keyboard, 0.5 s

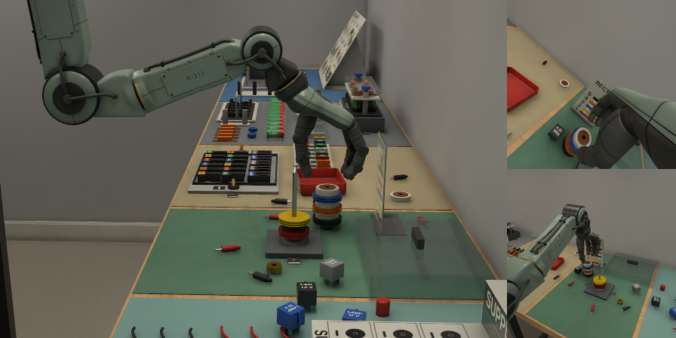R 137 395 1325, 1 100 0, 100 -1 8, 55, tips 19 19 148, 27 93 150, 5 93 150, -16 94 145. Camera 515, 0 29 96, 100 0 0

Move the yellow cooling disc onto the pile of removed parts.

> a40 r72 s53 q8 z13 thumb 0 -2 0 index 0 2 0 middle 0 2 0 ring 0 2 0
